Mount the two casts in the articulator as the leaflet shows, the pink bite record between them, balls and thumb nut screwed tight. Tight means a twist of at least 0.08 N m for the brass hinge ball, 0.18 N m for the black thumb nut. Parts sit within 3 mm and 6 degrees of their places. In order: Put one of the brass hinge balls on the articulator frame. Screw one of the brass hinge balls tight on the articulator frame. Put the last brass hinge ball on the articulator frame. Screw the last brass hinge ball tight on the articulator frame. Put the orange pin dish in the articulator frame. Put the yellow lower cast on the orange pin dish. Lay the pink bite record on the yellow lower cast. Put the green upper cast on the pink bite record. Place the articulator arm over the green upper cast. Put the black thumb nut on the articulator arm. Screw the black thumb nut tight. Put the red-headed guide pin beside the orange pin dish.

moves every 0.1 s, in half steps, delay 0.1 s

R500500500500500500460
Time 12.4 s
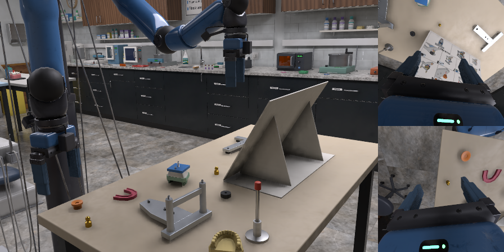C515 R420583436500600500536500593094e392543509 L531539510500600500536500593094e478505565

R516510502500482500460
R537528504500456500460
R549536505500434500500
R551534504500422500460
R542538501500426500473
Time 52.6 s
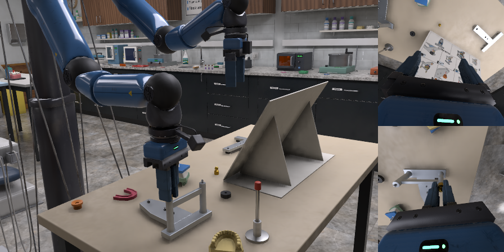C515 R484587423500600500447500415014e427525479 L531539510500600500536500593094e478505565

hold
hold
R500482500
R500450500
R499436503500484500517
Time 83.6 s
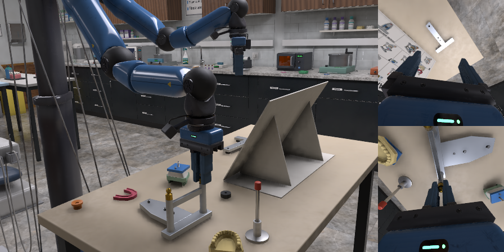C515 R503587443500600500434500575014e447519499 L542539580500600500505500600094e475505615

R500500500500608500500
R500500500500608500500
R500500500500608500500
R500500500500608500500
R500500500500608500500
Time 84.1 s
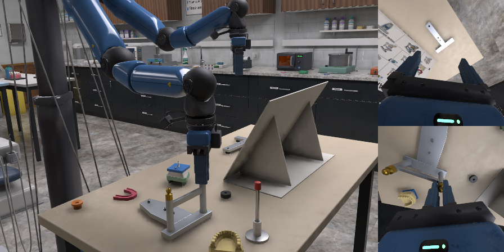C515 R503587443500600500530500595014e447520499 L542539580500600500505500600094e475505615

R500500500500608500500
R500500500500608500500
R500500500500608500500
R500500500500608500500
R500500500500608500500
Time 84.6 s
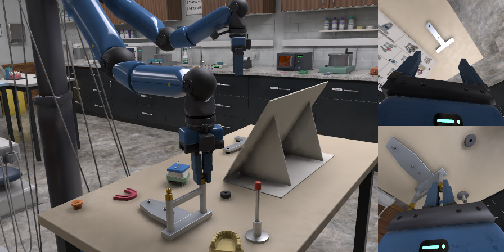C515 R503587443500600500597500523014e447520499 L542539580500600500505500600094e475505615

R500500500500608500500
R500500500500606500500
R500500500500608500500
R500500500500608500500
R500500500500608500500
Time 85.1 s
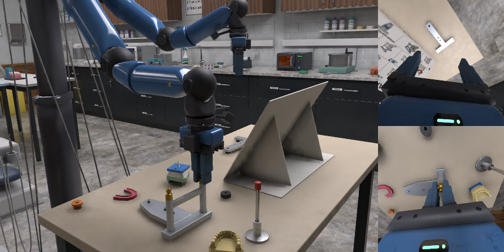C515 R503587443500600500570500429014e447520499 L542539580500600500505500600094e475505615

R498500501500608500500
R498500501500606500500
R498500501500606500500
R498500501500602500515
R498500501500568500509
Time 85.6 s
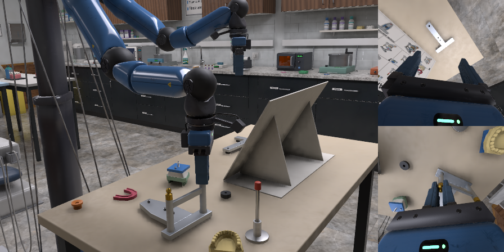C515 R503587443500600500476500403014e447520499 L542539580500600500505500600094e475505615

R498500501500528500500
R500500500500508500500
hold
hold
hold
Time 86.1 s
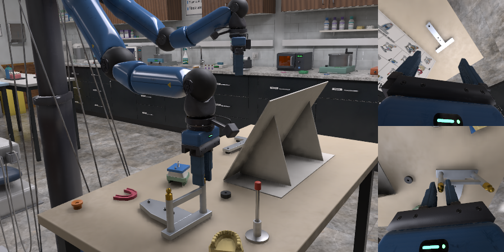C515 R503587443500600500446500416023e447520499 L542539580500600500505500600094e475505615

hold
hold
R500498500500452500500
R500498500500402500500
R498498501500384500500
R498498501500384500500
